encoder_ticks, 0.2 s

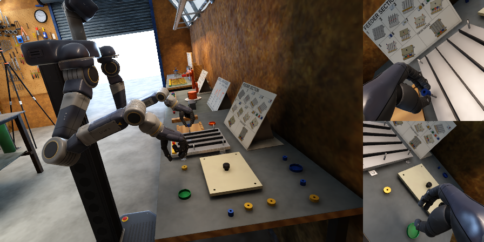R joints -76 -40 96 109 58 -74 -26, 400 -354 142, 1 0 -100, 94 34 1, 27, tips 15 25 124, 24 68 125, 6 68 125, -10 41 66, -21 39 59. L joints 15 7 -34 103 -9 -70 21, 485 110 89, 6 -1 -100, -100 0 -6, 9, tips 14 -33 124, 24 -56 126, 6 -58 126, -10 -43 56, -22 -41 51. Torso joints 715. Base. Camera 436 -1049 519, 1 94 -33, 99 -6 -14
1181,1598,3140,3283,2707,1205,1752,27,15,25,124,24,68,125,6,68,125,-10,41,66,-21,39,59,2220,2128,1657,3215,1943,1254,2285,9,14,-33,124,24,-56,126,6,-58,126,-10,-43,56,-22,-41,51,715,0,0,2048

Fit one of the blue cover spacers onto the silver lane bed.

1181,1598,3140,3282,2707,1205,1752,28,15,25,125,24,68,125,6,68,125,-10,41,66,-21,40,59,2221,2123,1657,3208,1940,1265,2285,0,15,-41,121,23,-52,125,6,-53,124,-11,-43,56,-21,-41,51,715,0,0,2048
